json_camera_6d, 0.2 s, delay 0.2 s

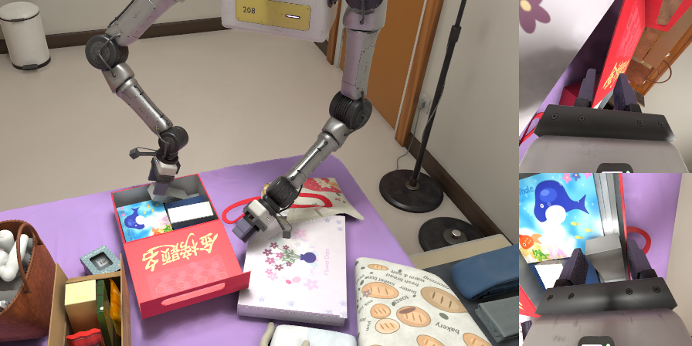R -330 36 1716, -38 79 47, -36 -60 72, 64. L -54 181 1574, -69 72 -6, -31 -38 -87, 31. Base. Camera 1243, 3 -77 -64
{"right": {"position": [-0.330, 0.036, 1.716], "rotation": [-0.851, -0.106, -0.513, -0.357, -0.599, 0.717], "gripper": 0.064}, "left": {"position": [-0.054, 0.181, 1.574], "rotation": [0.648, 0.585, -0.488, -0.313, -0.380, -0.870], "gripper": 0.031}, "base": [0.000, 0.000, 0.000]}

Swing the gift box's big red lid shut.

{"right": {"position": [-0.362, 0.009, 1.699], "rotation": [-0.860, -0.074, -0.505, -0.365, -0.601, 0.711], "gripper": 0.064}, "left": {"position": [-0.054, 0.181, 1.574], "rotation": [0.648, 0.585, -0.488, -0.313, -0.380, -0.870], "gripper": 0.032}, "base": [0.000, 0.000, 0.000]}
